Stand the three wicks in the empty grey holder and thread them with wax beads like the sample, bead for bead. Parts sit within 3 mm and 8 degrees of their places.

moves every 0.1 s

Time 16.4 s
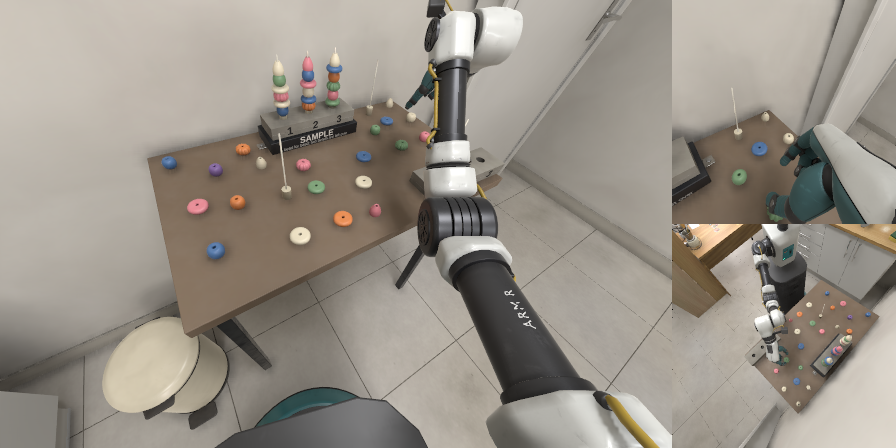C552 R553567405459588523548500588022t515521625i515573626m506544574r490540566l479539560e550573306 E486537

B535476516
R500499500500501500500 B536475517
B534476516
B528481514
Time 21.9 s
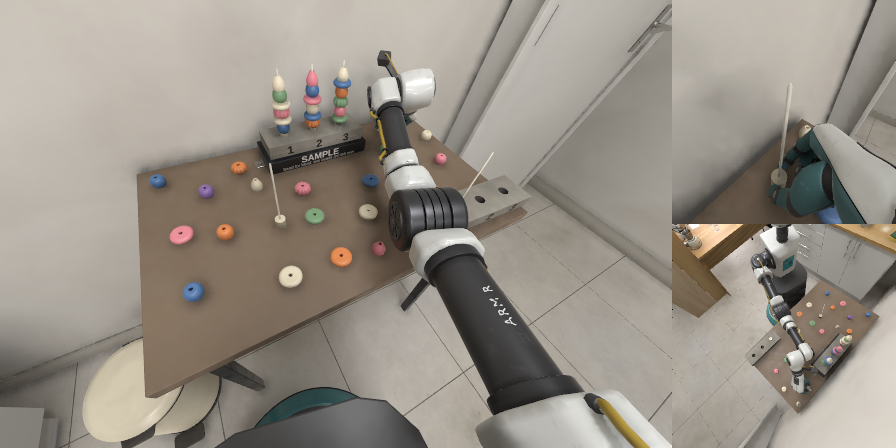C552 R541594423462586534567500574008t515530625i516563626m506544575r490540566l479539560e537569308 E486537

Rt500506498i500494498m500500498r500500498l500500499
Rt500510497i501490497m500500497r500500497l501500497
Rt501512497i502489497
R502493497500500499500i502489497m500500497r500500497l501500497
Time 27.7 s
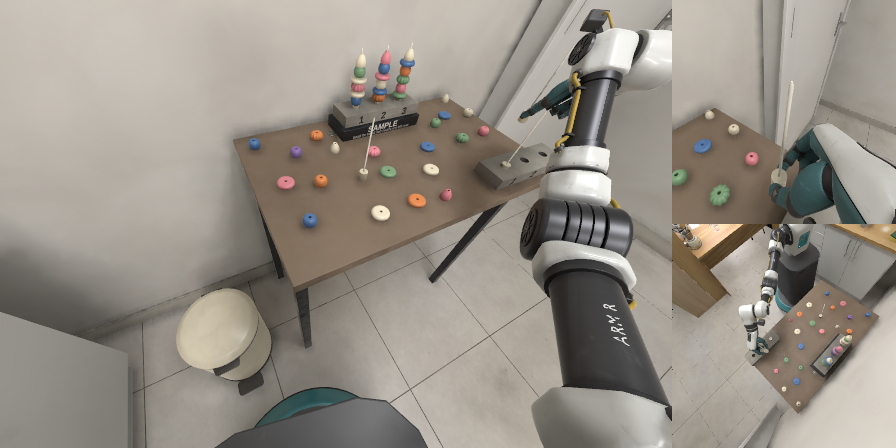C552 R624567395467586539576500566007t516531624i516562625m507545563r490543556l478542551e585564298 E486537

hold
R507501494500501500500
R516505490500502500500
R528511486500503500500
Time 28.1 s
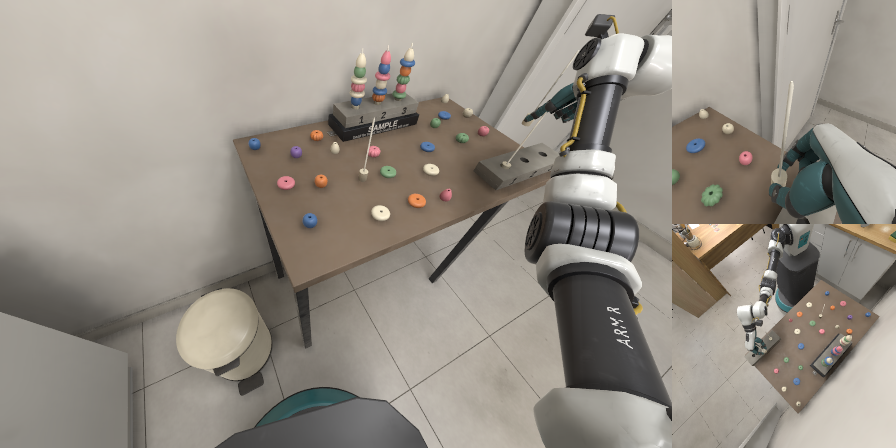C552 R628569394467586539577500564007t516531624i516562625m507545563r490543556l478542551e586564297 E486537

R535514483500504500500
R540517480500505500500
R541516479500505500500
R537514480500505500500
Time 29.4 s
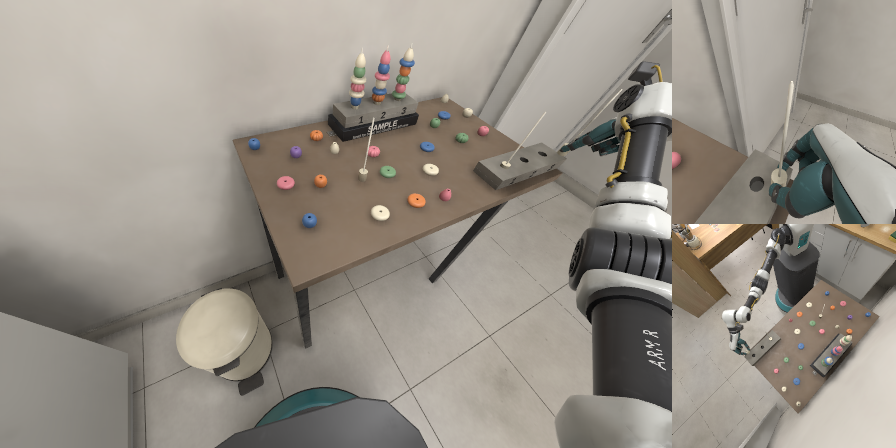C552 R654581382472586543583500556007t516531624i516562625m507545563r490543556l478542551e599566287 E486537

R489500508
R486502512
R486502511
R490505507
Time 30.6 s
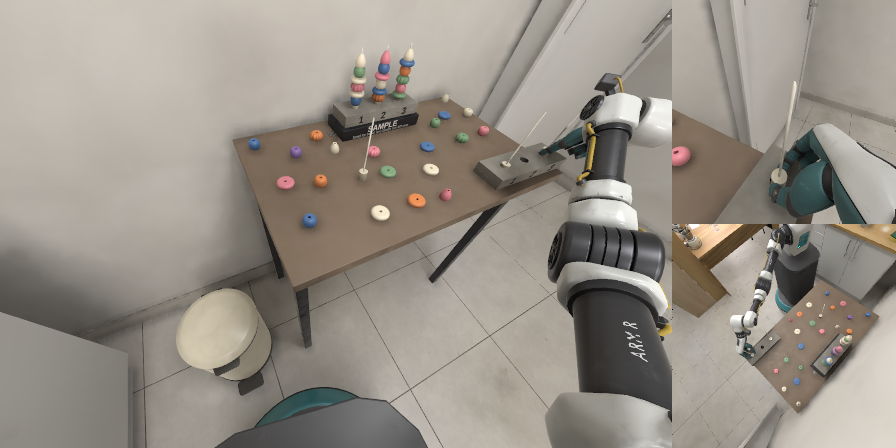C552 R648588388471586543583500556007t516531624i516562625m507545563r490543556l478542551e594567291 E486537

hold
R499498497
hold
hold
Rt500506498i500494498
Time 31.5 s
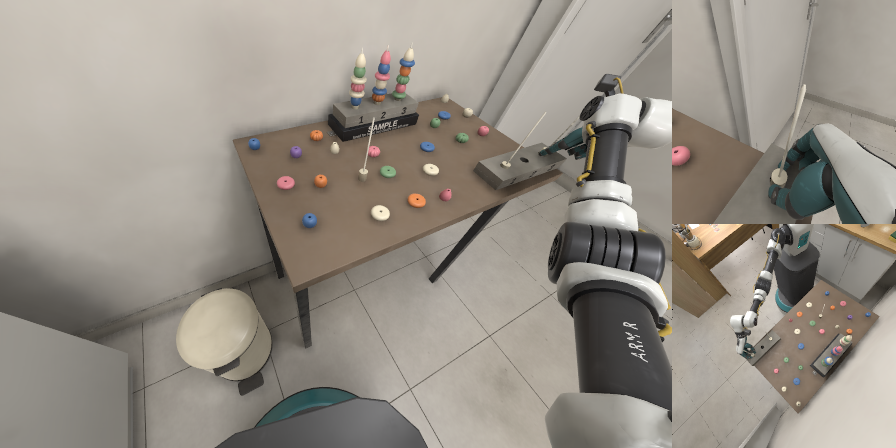C552 R649589388471586543583500556011t516529624i516564626m507545563r490543556l478542551e594567291 E486537

Ri500504500m500500501r500500501
Ri500502500m500499505r500499502l500500503
Rm500498507r500498506l500499504
R498492497t500498500i500502500m500498508r500499504l501497504
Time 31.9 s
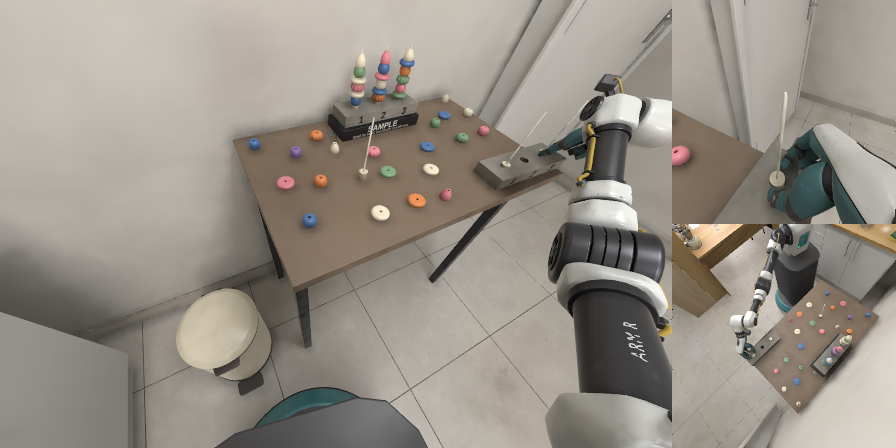C552 R649589388471586543583500556015t515526624i515568626m507544567r490542558l478541554e594567291 E486537

R499481497m500500506r500499506l501498504
R501468494500499500500t500495500i500504500r500499505l500500503
R503459489499498499500l500500503
R504454483498497498500m499500502
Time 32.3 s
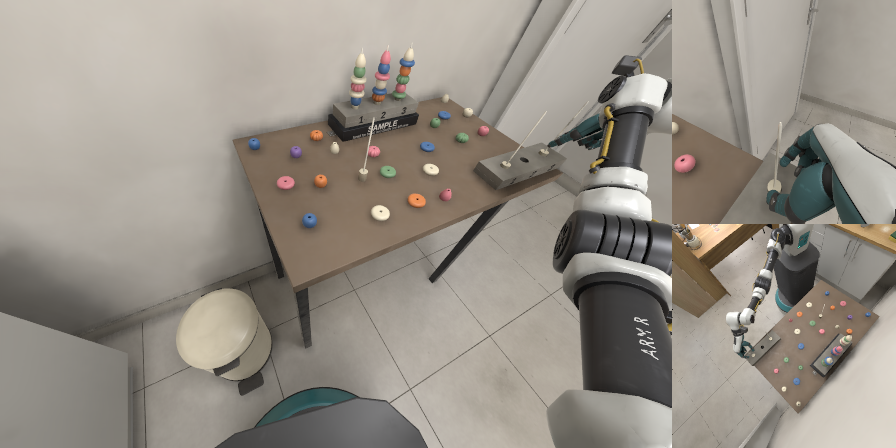C552 R649579387471586542582500557020t515522624i516572626m507544573r490540565l478540558e594562292 E486537

R504452477497496498500r500500501
R499455475497494498500l501500501
R491460476497492497500
R479465482497491497500
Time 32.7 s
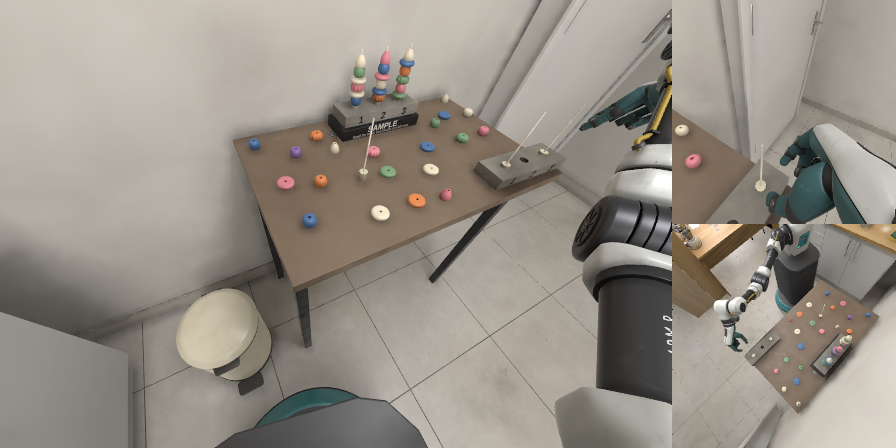C552 R649562379471589536578500563022t515521624i516572626m506543574r490540566l479539559e596556291 E486537

R467467489497490498500
R456470495498489498500
R448473499498488498500
R444478502498488499500
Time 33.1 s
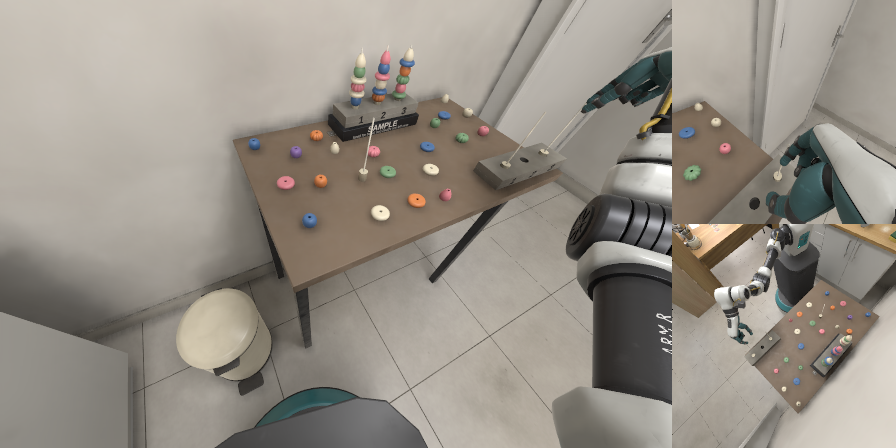C552 R634551376470591529568499573022t515521624i516572626m506543574r490540566l479539559e594557293 E486537

R442483504499489500500
R441488504500489500500
R440493503500489500500
R441498502500489500500
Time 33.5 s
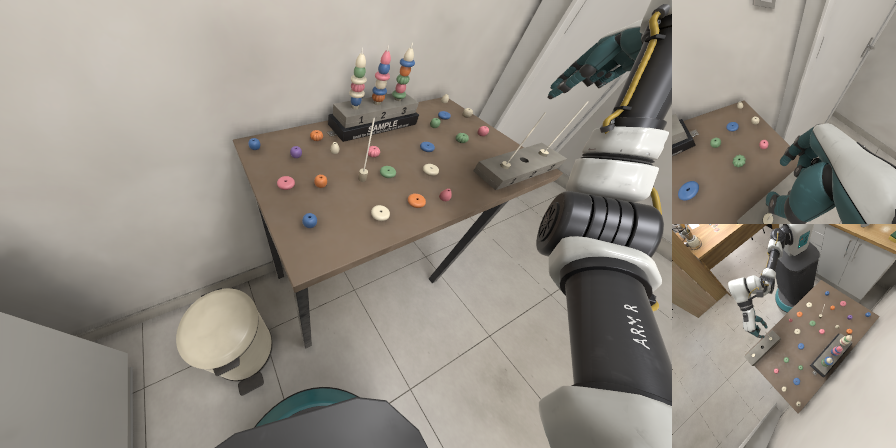C552 R611546378467591523556499583022t515521624i516572626m506543574r490540566l479539559e587560297 E486537

R442504501500489501500
R442511499500488501500
R443517496500488502500
R446522493501489502500
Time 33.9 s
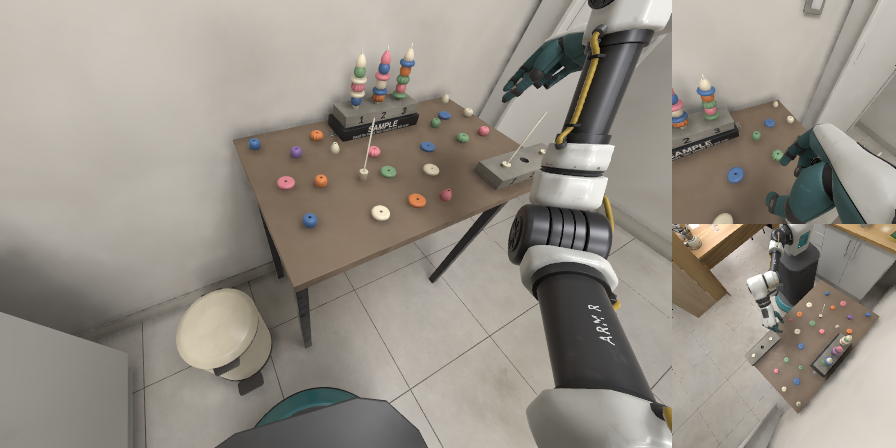C552 R588550378463591518543500590022t515521624i516572626m506543574r490540566l479539559e582569298 E486537

R448526491501489503500
R450528490501489503500
R451529490500489503500
R451530489500490503500
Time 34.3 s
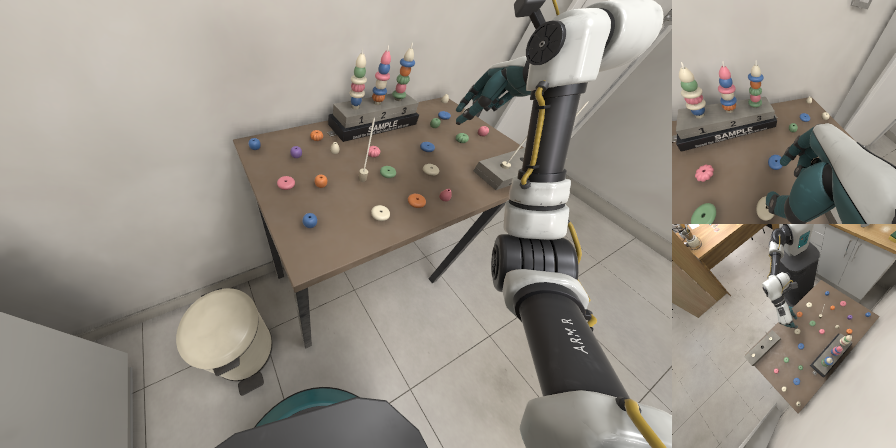C552 R568562375458590513529500596022t515521624i516572626m506543574r490540566l479539559e580582295 E486537

R452530487500490503500
R451531486501490503500
R451529485501490503500
R452526485500490503500
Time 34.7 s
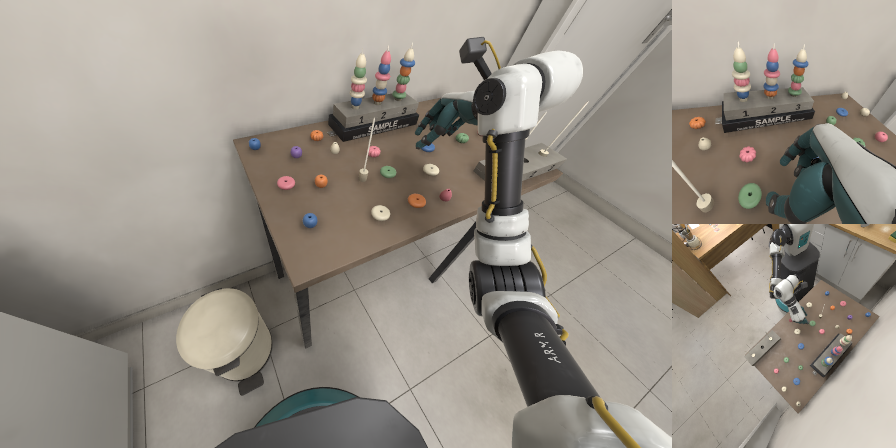C552 R549574370453588508516500599022t515521624i516572626m506543574r490540566l479539559e574594290 E486537

R455522486500491503500
R462516488500493502500
R471511491500495502500
R481506493500496501500
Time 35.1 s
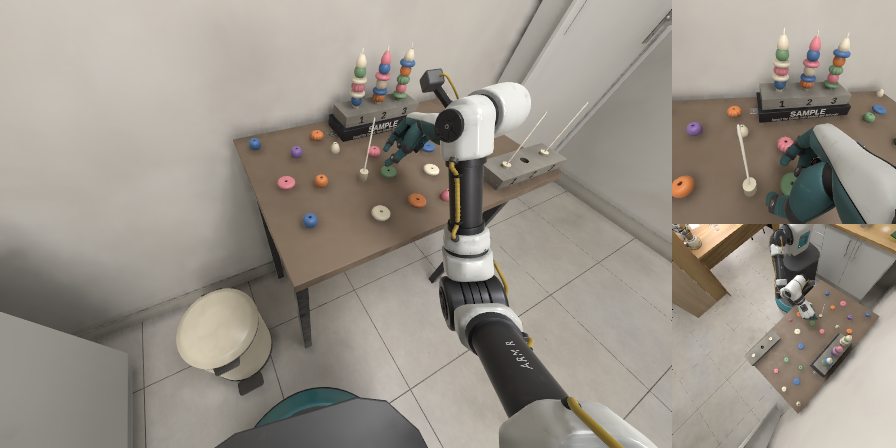C552 R534582366449586503506500600022t515521624i516572626m506543574r490540566l479539559e564602288 E486537

R489502496
R495500497
hold
hold
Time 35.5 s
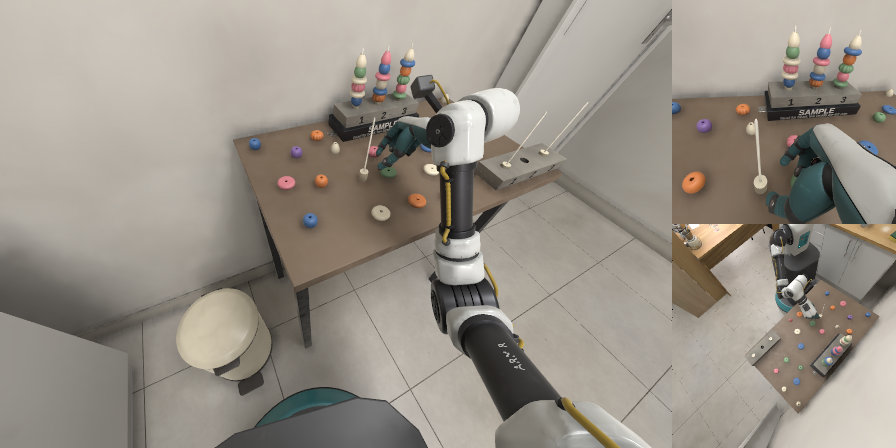C552 R531583365449586502504500600022t515521624i516572626m506543574r490540566l479539559e562603287 E486537

R499498499
hold
R498499499
R492504500
R486511501
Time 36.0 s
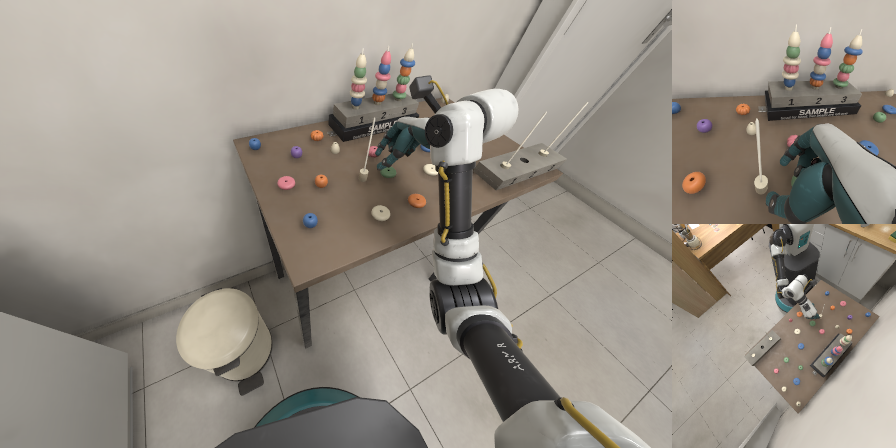C552 R530584365449586502504500600022t515521624i516572626m506543574r490540566l479539559e560604287 E486537

R483518501
R484520500
R488518500
R492514499t500501500i500498500
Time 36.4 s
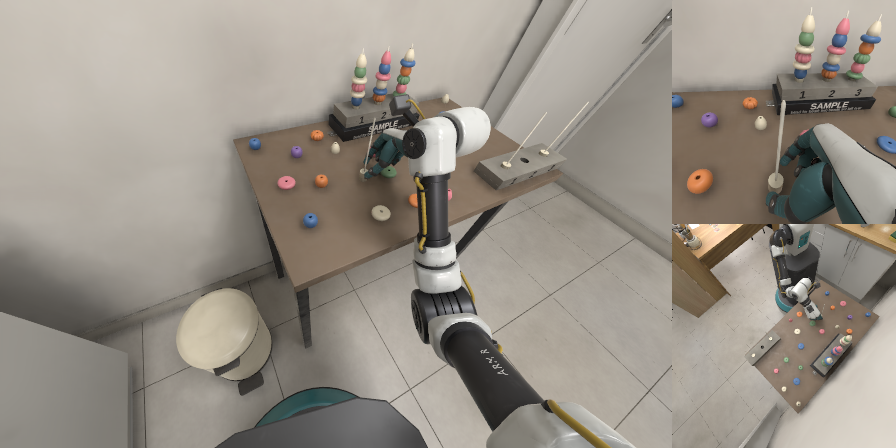C552 R525591366449586502504500600022t515521624i516572626m506543574r490540566l479539559e553608285 E486537

R496508499t500506499i500494499m500500499r500500499l500500499
R498503499t500501500i500499500m501500500r499500500l500499500
Rt500505499i500496499m500500499l500500499
Rt499499500i499501500m500500501r500500501l500500501
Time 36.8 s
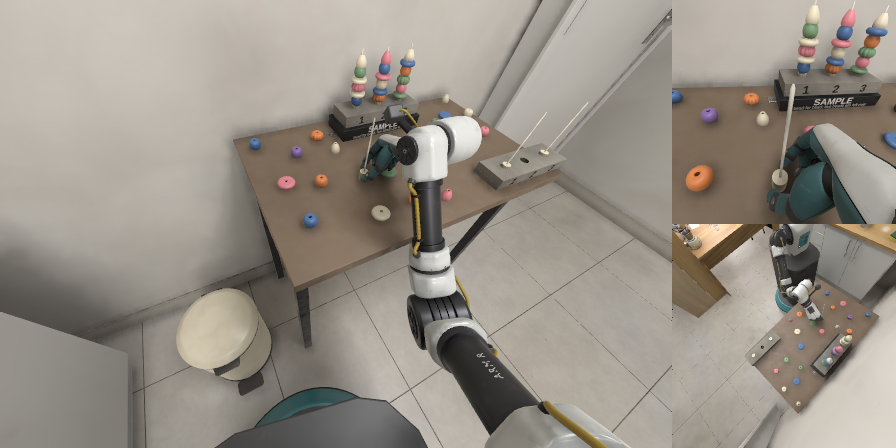C552 R523594366449586502504500600017t515524624i516569625m506543574r490540566l479539559e552610283 E486537

hold
Rt500498501
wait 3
R500498500
hold
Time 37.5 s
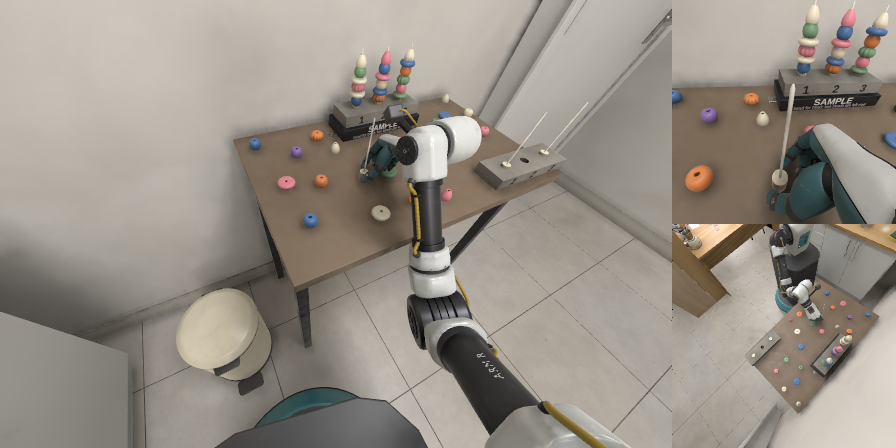C552 R523595366449586502504500600018t515523625i515570625m506543575r490540566l479539560e552610283 E486537

hold
hold
Rt500506500i500496500
hold
Rt500506500i500495500
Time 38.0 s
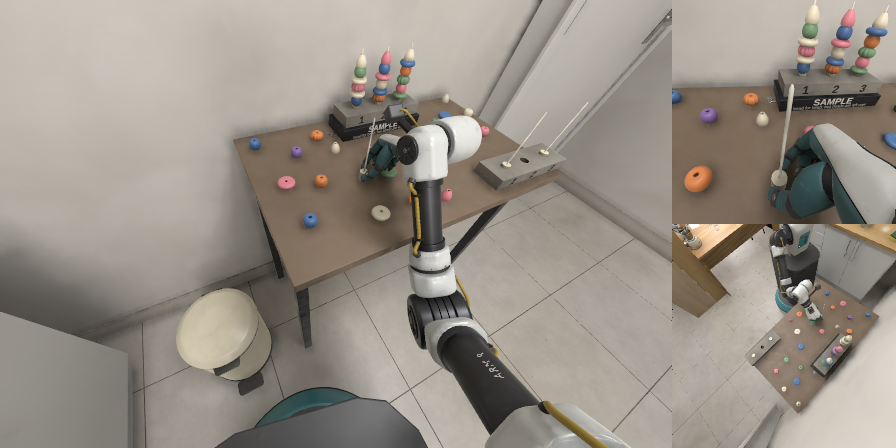C552 R523594366449586502504500600012t515528625i515567625m506543575r490540566l479539560e552610283 E486537

Rt500505500i500495500
Rt500505500i500495500
Rt500505500i500495500
Rt500503499i500497499m500500499r500500499
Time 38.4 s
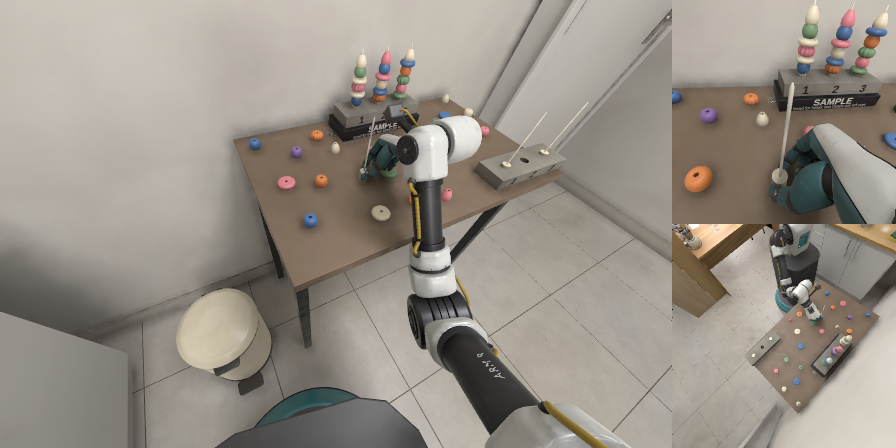C552 R523594366449586502504500600007t515531625i515564626m506543575r490540566l479539560e552610283 E486537

Rt500507497i501493497m500500498r500500498l500500498
Rt501511496i502489496m500500497r500500497l501500497
Rt501512496m500500497r500500497
R500497499m500500497r500500497l501501497
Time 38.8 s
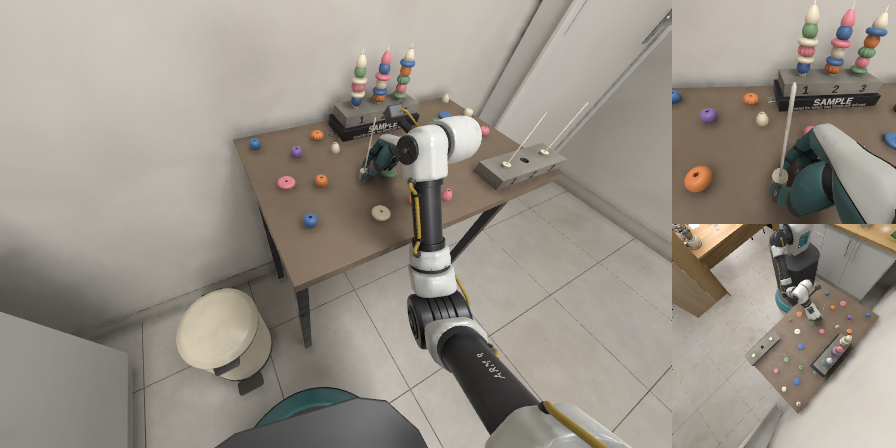C552 R523595366449586502504500600006t515532624i516563625m506543571r490540563l479539557e552610283 E486537

R505492501m500500497r500500497
R513486504500501500500m500500497r500500497l500500498
R523483508500503500500m500500497r500500497l500500498
R531482511500504500500
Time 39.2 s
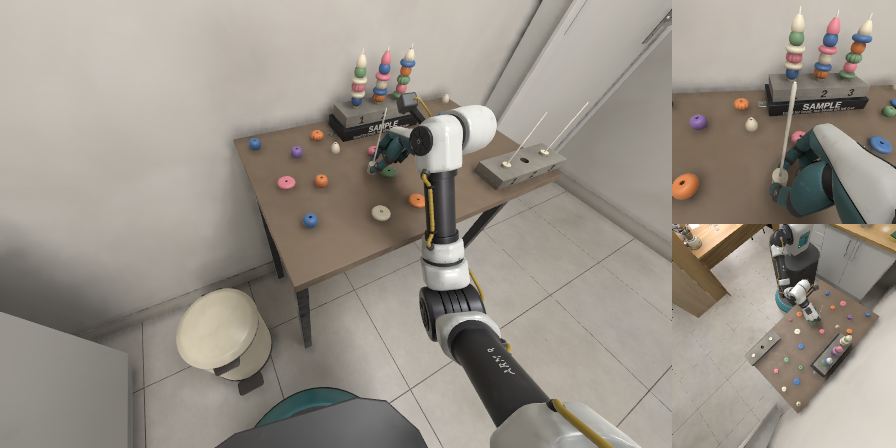C552 R528591368449586503506500600006t515532624i516563625m506543568r490540560l479540555e557607286 E486537

R537482514500505499500m500500497r500501497l500501498
R541480515501505499500
R545479516501506499500m500500497l500501498
R548479516500507500500
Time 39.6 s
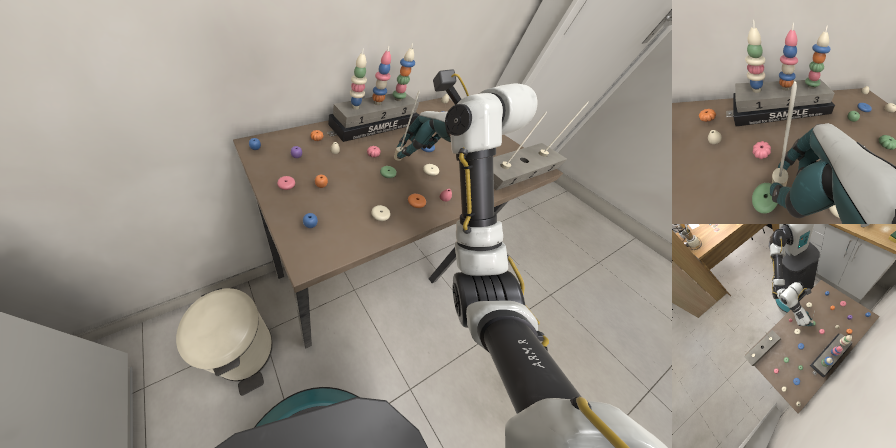C552 R547583375450587507514500599006t515532624i516563625m506544565r490541557l478541552e570599288 E486537

R550478516500507500500m500501498r499501499
R550477516500507500500
R550476515501508500500
R550475514501508500500m500501499r500502499l500501499
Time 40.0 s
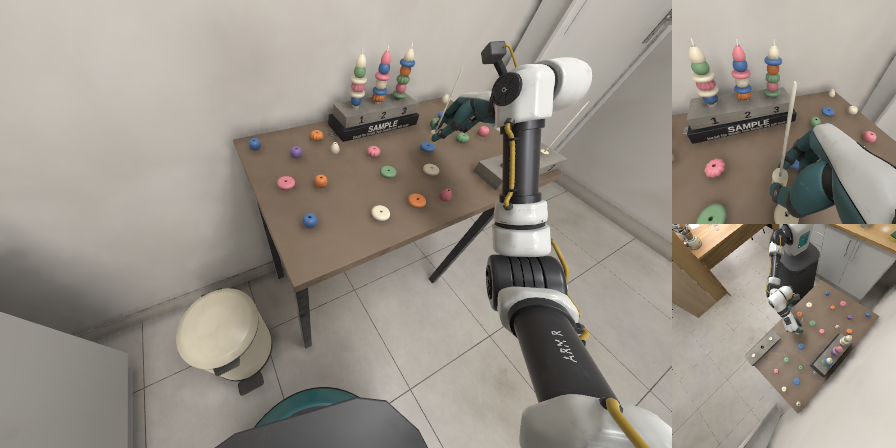C552 R567575382451586512524500597006t515532624i516563625m506544563r490541557l478541552e581588291 E486537

R549474512501508500500
R549473511501508501500
R549472510501509501500
R550472509501509501500
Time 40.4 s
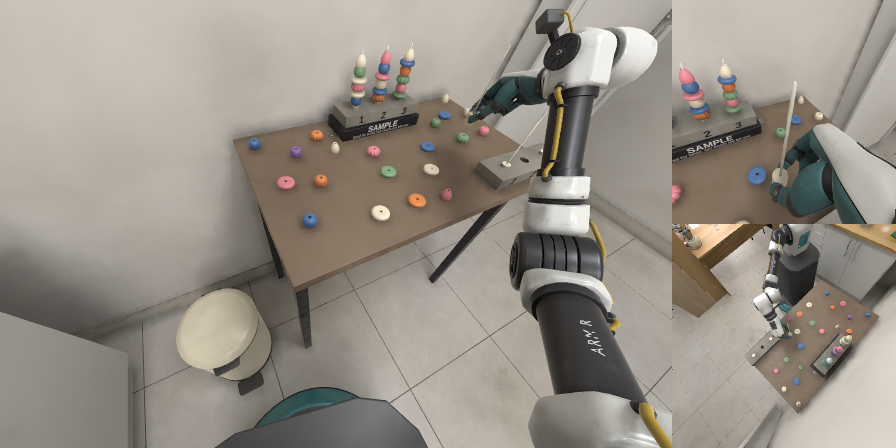C552 R587565387451585518534500594007t515532624i516563625m506545562r490543556l478542551e586577293 E486537

R550473507501509501500
R550475504501509501500
R551477501501509501500
R551480497501509501500
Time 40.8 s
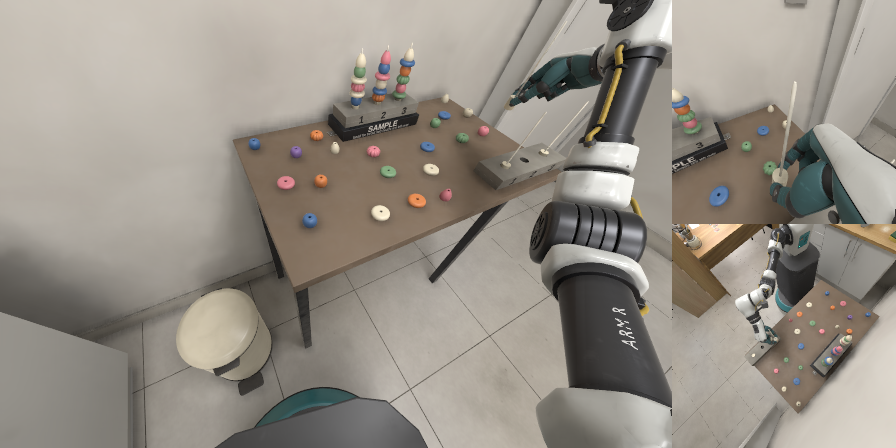C552 R607556389452584524545500589007t515532624i516563625m506545562r490543556l478542551e587563296 E486537

R546488493501507501500
R540498488501506500500
R535510484500504499500t502510497
R533521480499503498500
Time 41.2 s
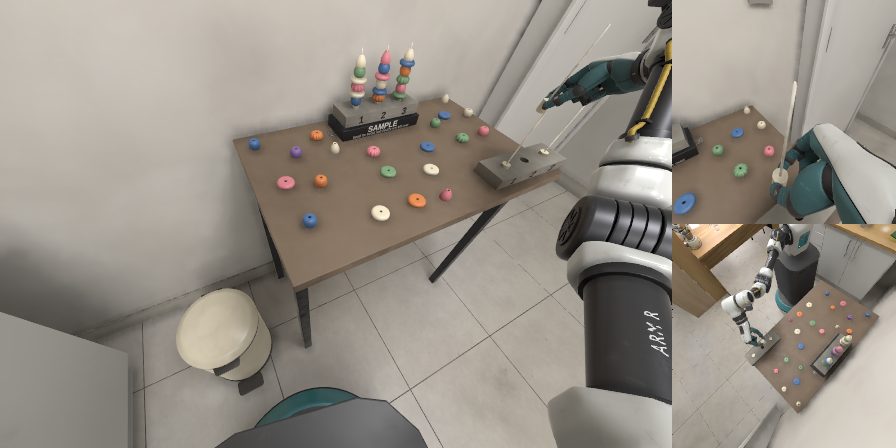C552 R624557384453584528551500586007t515532624i516563625m506545562r490543556l478542551e593558294 E486537

R530532480499501498500
R528540481499500498500
R524541486
R520537490500500499500
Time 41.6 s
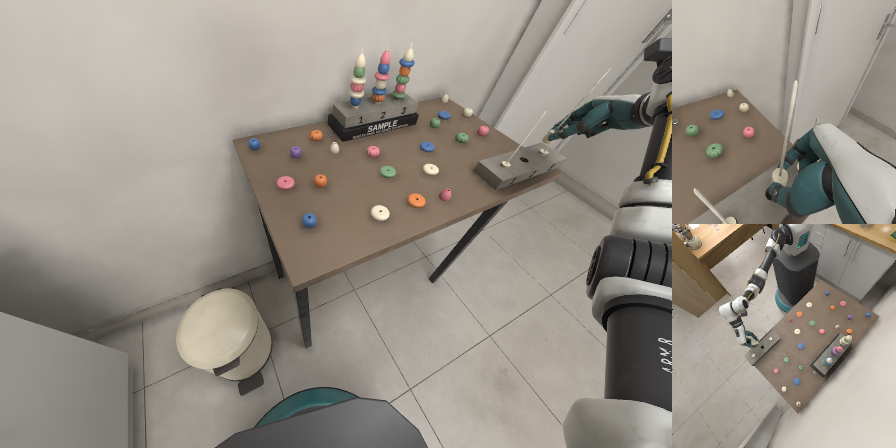C552 R634573378455585527552500586007t516532624i516563625m506545562r490543556l478542551e602565283 E486537

R515529495500500499500
R510520497
R505510499
R502505498
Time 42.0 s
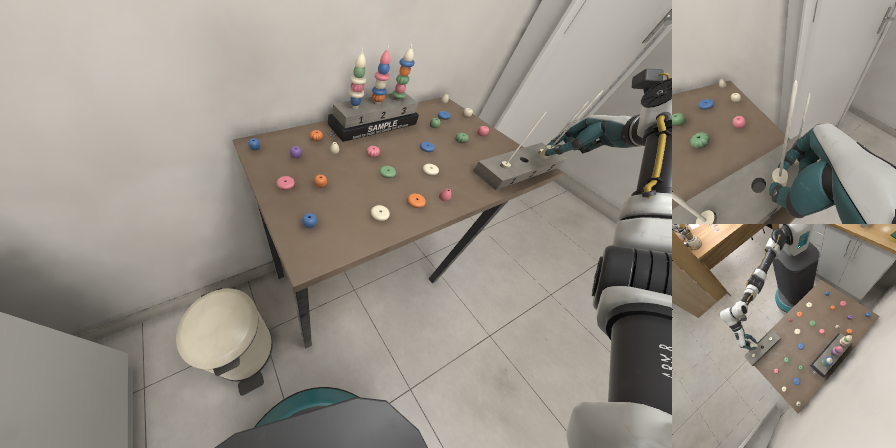C552 R639581378456586527551500586007t516532624i516563625m506545562r490543556l478542551e604567281 E486537

hold
hold
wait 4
R498498497
hold
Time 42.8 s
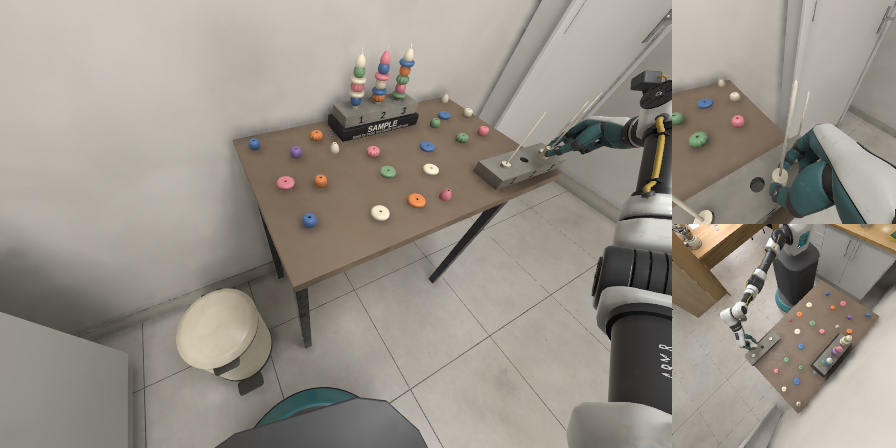C552 R639581378456586527551500586007t516532624i516563625m506545562r490543556l478542551e604567280 E486537

hold
hold
R492499500
R486501503
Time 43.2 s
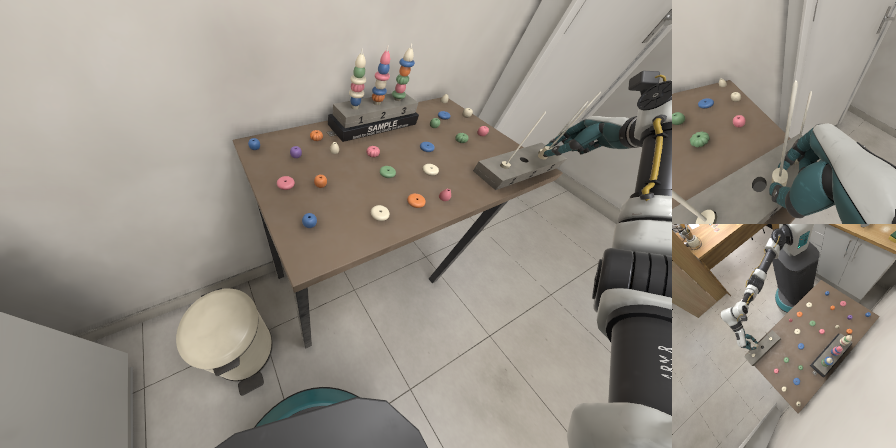C552 R637582378456586527552500586007t516532624i516563625m506545562r490543556l478542551e604568280 E486537

R482502505
R483503505
R486505503
R491507501
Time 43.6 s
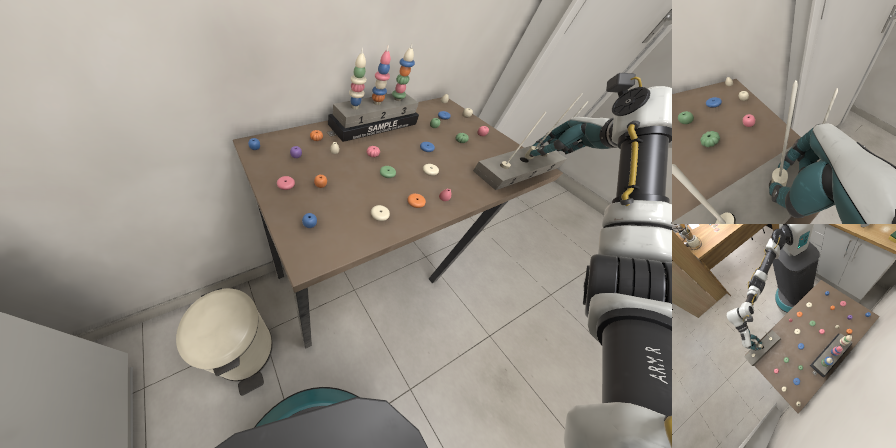C552 R632584381456586527552500586007t516532624i516563625m506545562r490543556l478542551e603571280 E486537

R496507499
R498506499
R499506498
R499506498
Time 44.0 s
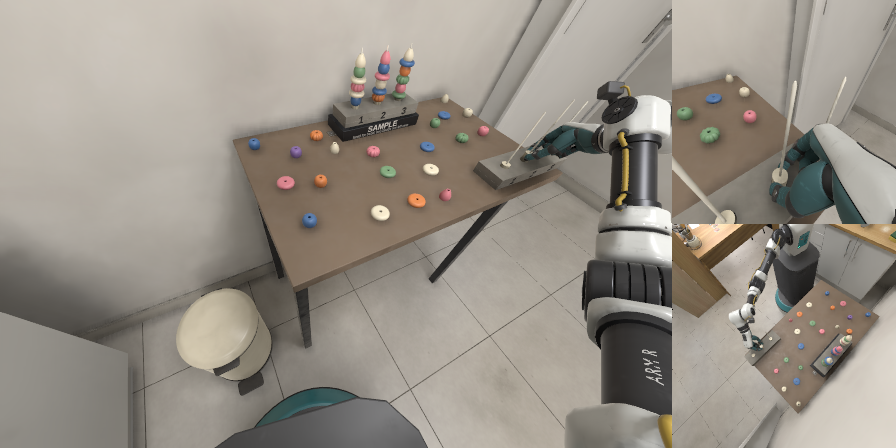C552 R631587381456586527552500586007t516532624i516563625m506545562r490543556l478542551e604573279 E486537

R499504498
R499502498
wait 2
R499498498
hold
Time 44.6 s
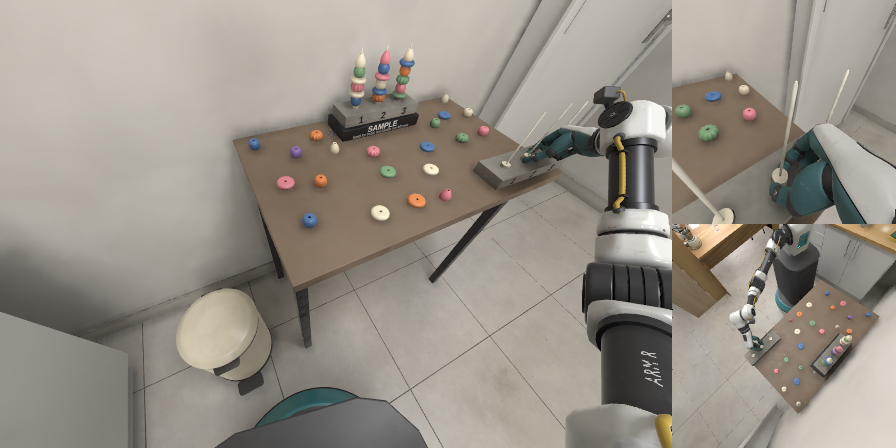C552 R631589381456586527552500586007t516532624i516563625m506545562r490543556l478542551e604574278 E486537

hold
Rt501505499i501495499
Rt499500500i500499500
Rt500498500i500502500
Rt500497500i500503500
hold
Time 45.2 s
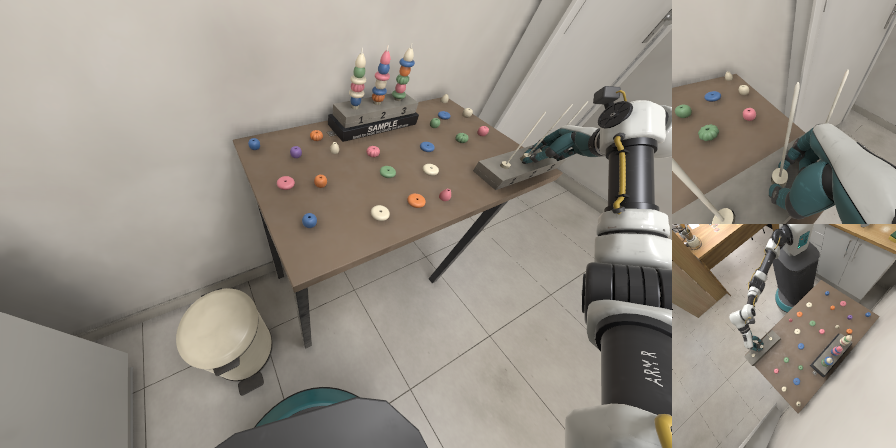C552 R631589381456586527552500586010t515530624i516565625m506545562r490543556l478542551e604574278 E486537

hold
Rt500497500m500499505r500498503l500498503
Rm500498507r500497504l500499503
R499492498t500496500i500503500m500499508r500499505l501498506
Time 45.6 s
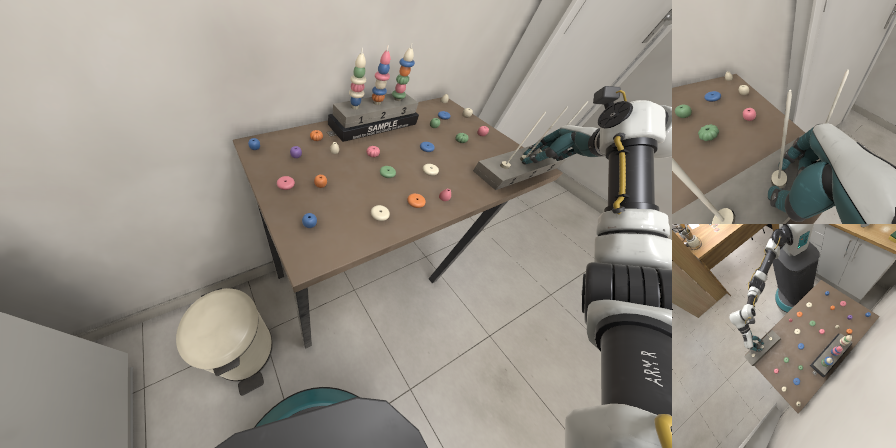C552 R631589381456586527552500586013t515527624i516567625m506544567r490541558l478541553e604574278 E486537

R499481498m500500506r500499503l501499503
R499469497t499491500i499509500m500500505l501498503
R499459497m500500502r500500502l501499503
R499453498t500494500m500500502r500500502
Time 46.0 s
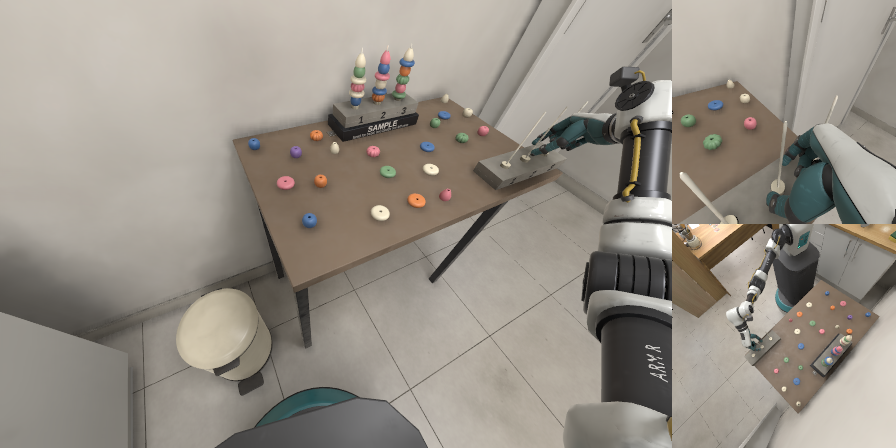C552 R631579381456586527552500586024t515520624i515574625m507543573r490540562l479539557e603570282 E486537

R498450498r500500502
R496449498r500500502l500500501
R496449498500501500500r500500502
R492453499500501501500r500500502
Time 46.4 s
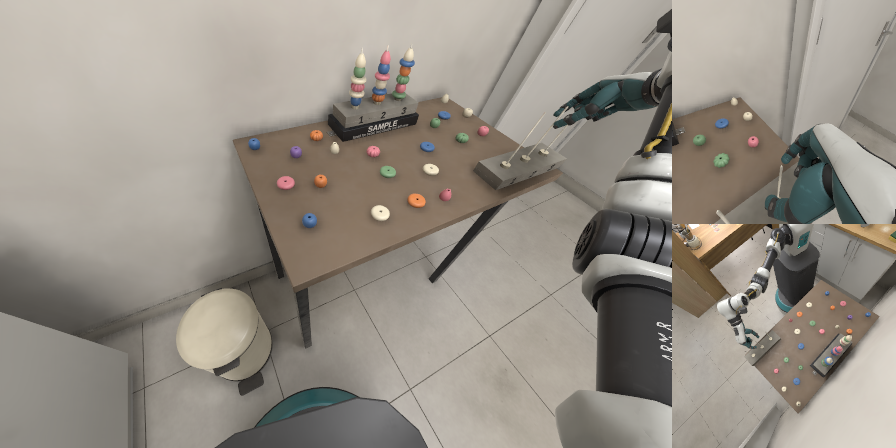C552 R631560381456586527552500585027t515518624i515576625m507544574r490540565l479539559e597558290 E486537

R488459500
R480471501501499501500
R472482502501498500500
R462493504500496500500
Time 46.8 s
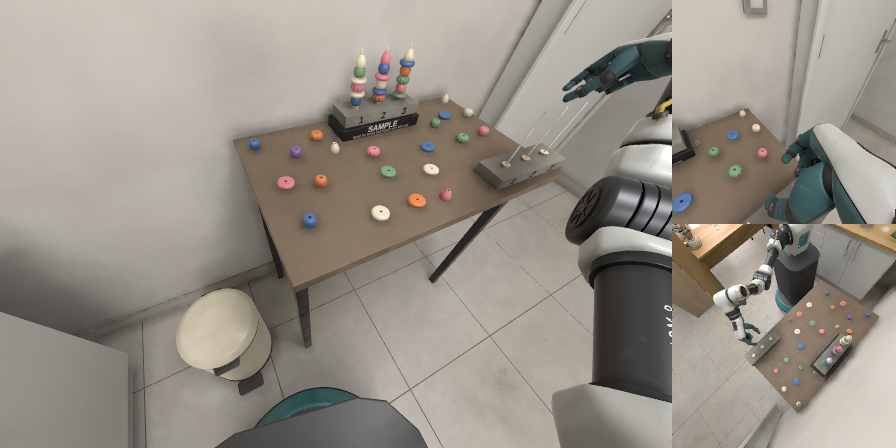C552 R624548382455585527551500586027t515517624i515576625m507544574r490540566l479539559e592552295 E486537

R452500506500494500500
R444506507500492500500
R442509507500490499500
R442509507499490499500
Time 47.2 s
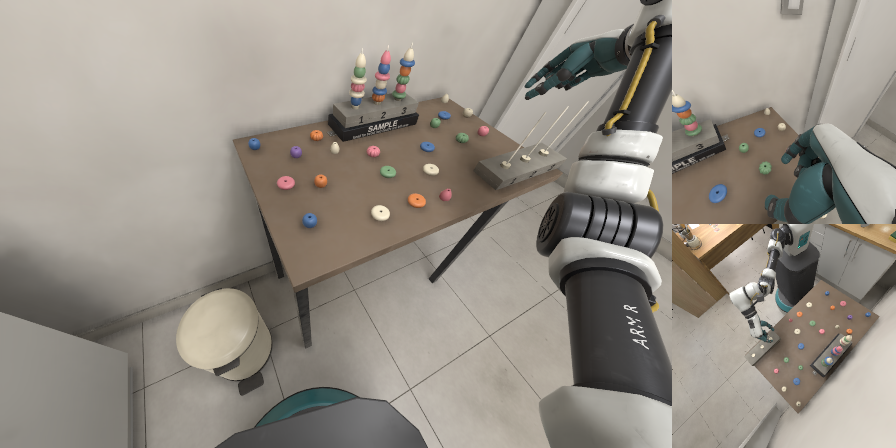C552 R604550385453585522543500590027t515517624i515576625m507544574r490540566l479539559e587561297 E486537

R442509507499490499500
R441510507500490499500
R442511507500490499500
R443510507500490499500
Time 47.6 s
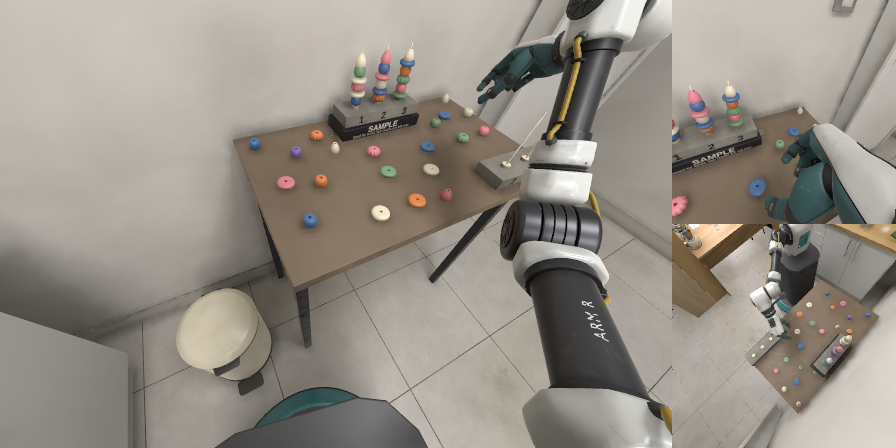C552 R581555389452586515530500595027t515517624i515576625m507544574r490540566l479539559e578567301 E486537

R443510507500491499500
R442510507500491499500
R441511506500490499500
R442512506500490499500
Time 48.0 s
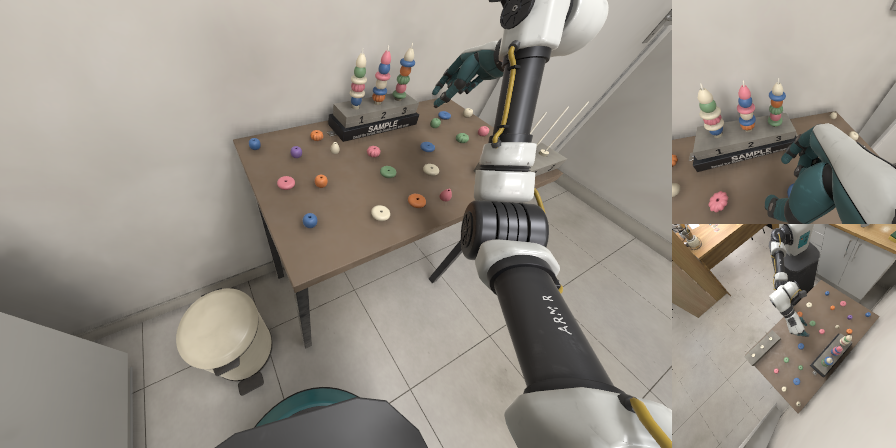C552 R559560392452587509517500598027t515517624i515576625m507544574r490540566l479539559e565571304 E486537

R442512506500490499500
R442512506500491500500
R442511505500491500500
R442512504500491500500
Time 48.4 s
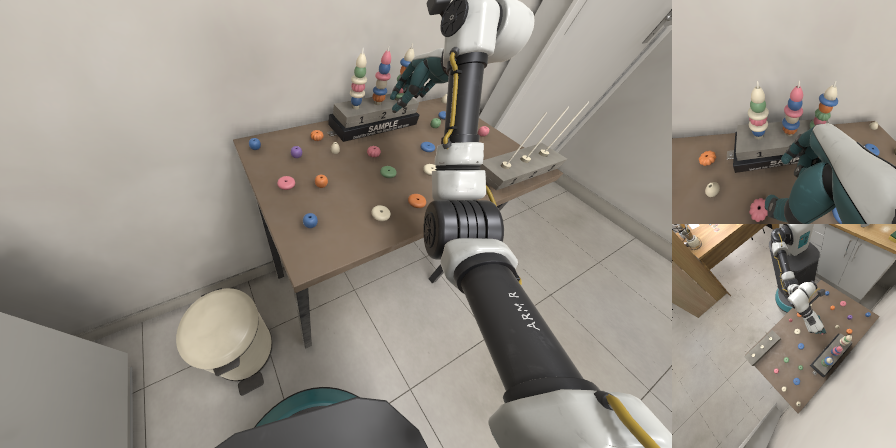C552 R536565395451587502505500600027t515517624i515576625m507544574r490540566l479539559e551573306 E486537

R442512503500491500500
R442512503500491500500
R443512502500492500500
R442512502500492500500
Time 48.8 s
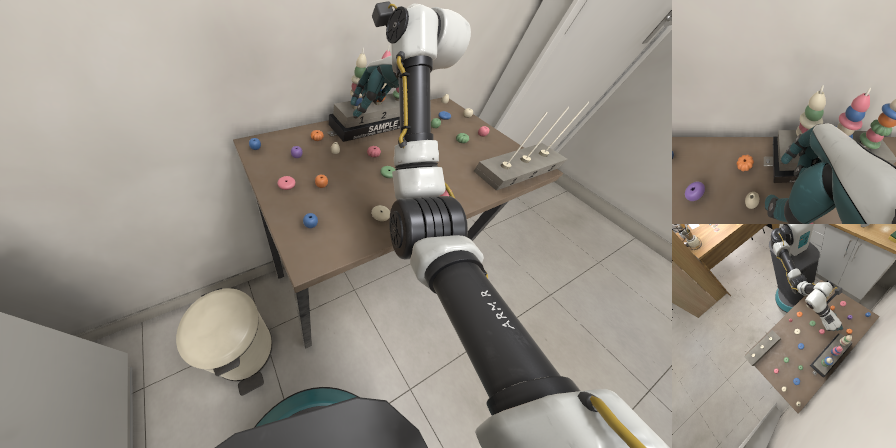C552 R514571396452587496492500600027t515517624i515576625m507544574r490540566l479539559e537573307 E486537

R442513501500492500500
R442513500501492501500
R443513498501493501500
R443514497500493501500
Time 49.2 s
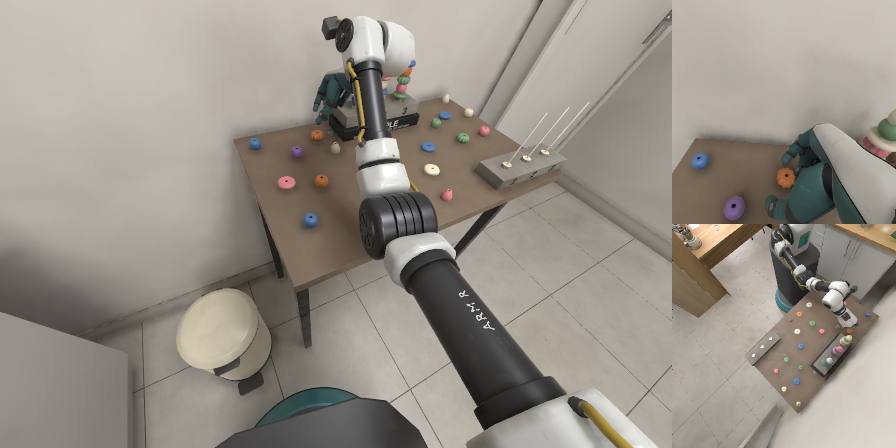C552 R491577397452587491481500598027t515517624i515576625m507544574r490540566l479539559e525570305 E486537

R443513496500493501500
R445513495500494502500
R449512494500495502500
R458510494500496501500
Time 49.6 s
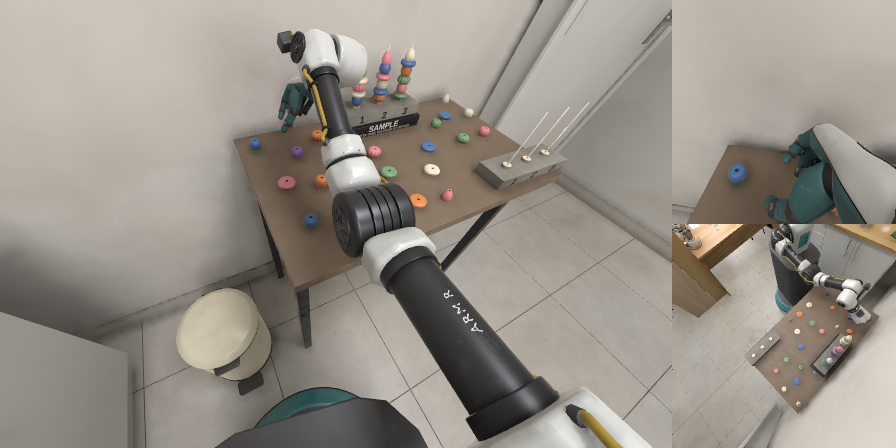C552 R472582396451586486474500596027t515517624i515576625m507544574r490540566l479539559e515565304 E486537

R470507494500496500500
R481504495
R489501496
hold
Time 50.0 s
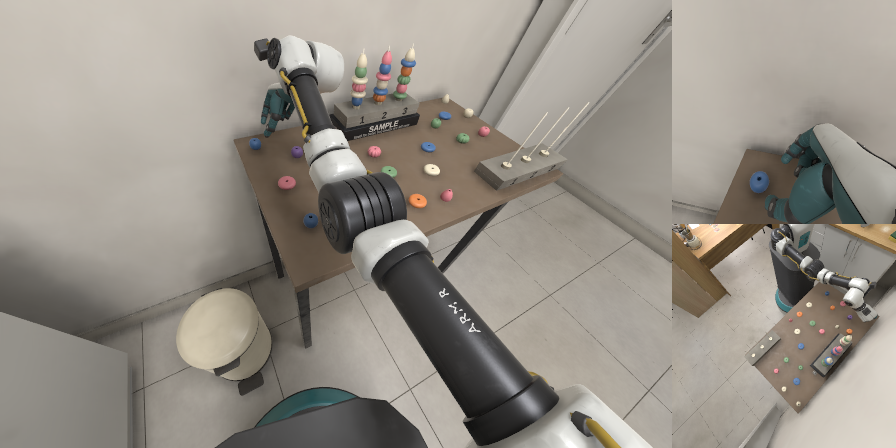C552 R460585395452586484469501595027t515517624i515576625m507544574r490540566l479539559e511561303 E486537

R498499497
hold
hold
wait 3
R501498498
